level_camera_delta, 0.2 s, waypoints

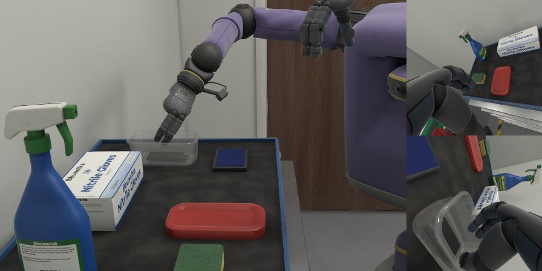R -105 367 1048, -56 82 10, -17 1 -99, 35, tips 17 14 105, 26 65 106, 7 65 106. L 211 143 833, 0 100 0, 78 0 63, 83, tips 17 11 104, 26 -92 107, 7 -92 107. Camera 1391, -2 34 94, 100 5 0

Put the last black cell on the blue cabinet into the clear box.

R502482494500500499531t500481500i500519500m500518500 L500500500500500500500
